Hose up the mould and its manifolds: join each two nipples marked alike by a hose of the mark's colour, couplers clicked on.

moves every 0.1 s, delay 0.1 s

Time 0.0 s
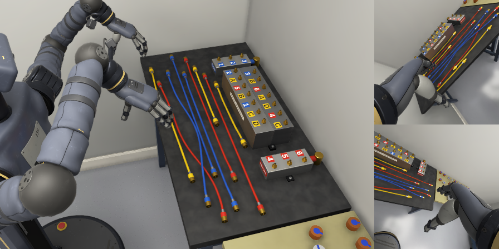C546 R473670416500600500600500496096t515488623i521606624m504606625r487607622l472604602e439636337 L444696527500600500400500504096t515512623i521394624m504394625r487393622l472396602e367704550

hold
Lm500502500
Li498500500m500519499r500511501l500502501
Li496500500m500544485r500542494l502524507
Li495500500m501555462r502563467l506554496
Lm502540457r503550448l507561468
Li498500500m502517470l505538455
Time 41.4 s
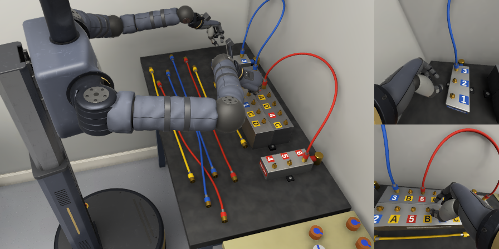C546 R559724513508590542599496490009t515530624i515564626m506543574r490540566l479539560e526666415 L535732601540590481435513425010t515471624i515436625m506457574r490460566l479461559e420701581

R500483500e500482501 L499483500e499482502
R500477500e500478501 L500476500e500478501
R499473499e500476500 L500472499e500477501
R499476499e500478500 L500475500e500479501
R500482500e500482501 L499481500e500481500
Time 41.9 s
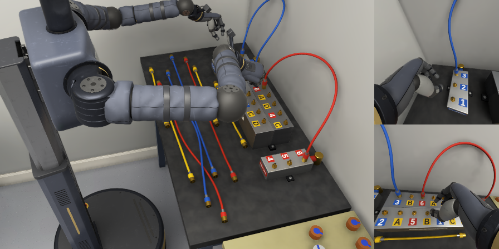C546 R559713513508590542599495490009t515530624i515564626m506543574r490540566l479539560e526655415 L535721601540590481435513425010t515471624i515436625m506457574r490460566l479461559e420691582

R500482500e500482501 L500482500e500481500
R500480500e500481500 L500481500e500481500
R500481500e500481500 L500482500e500481500
R499482500e500481501 L499482500e500481500
R499482500e500481501 L500481500e500481500
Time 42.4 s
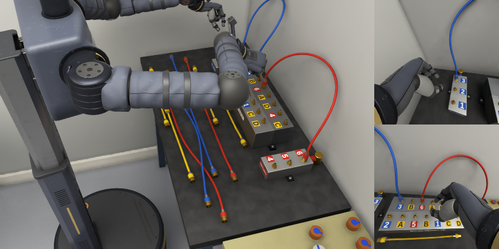C546 R559702513508590542599496490009t515530624i515564626m506543574r490540566l479539560e526644415 L535710601540590481435513425010t515471624i515436625m506457574r490460566l479461559e420680582

R500482500e500482500 L500482500e500482500
R500485500e500484501 L500485499e500483499
R500491500e500488501 L500491499e500487498
hold
L500500500
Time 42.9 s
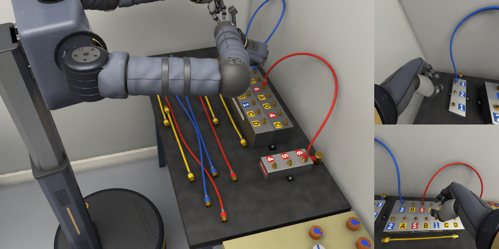C546 R559693513508590542599496490009t515530624i515564626m506543574r490540566l479539560e526635415 L535702601540590481435513425010t515471624i515436625m506457574r490460566l479461559e419670582

hold
hold
hold
R498500492496499500500 L496500499503502502500
R495500484492498499500 L492501499506503505500
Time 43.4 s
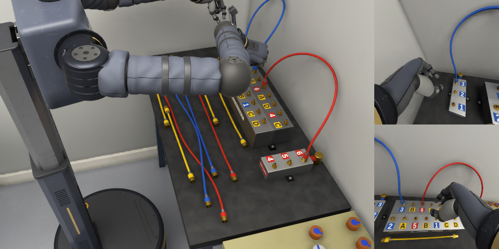C546 R559694513508590542599496490009t515530624i515564626m506543574r490540566l479539560e526635416 L535702601540590481435513425010t515471624i515436625m506457574r490460566l479461559e419670582

R493501476488497499500 L489502498509504507500
R492503470485497500500 L486504497512506508500
R490505467484496500500 L484506497513507510500
R489507465483496500500e500489488 L482507497513506511500
R490508464483496499500e500488489 L482508497514506510500e496496503
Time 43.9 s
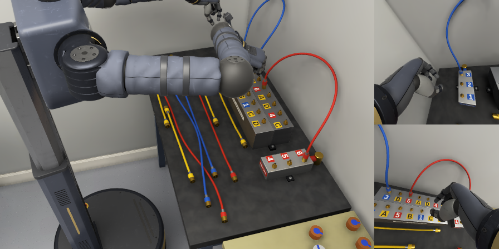C546 R555695498507598521600493498009t515530624i515564626m506543574r490540566l479539560e526631410 L528704600525597496427516434010t515471624i515436625m506457574r490460566l479461559e416669584

R489511463483496499500e499492489 L482511497514507510500e492498504
R488515462483496500500e499496489 L481514497513507510500
R489518461482496500500 L481515497513507510500
R489523461482496500500 L481519496513507511500
R489528461483496499500 L481523497514506511500
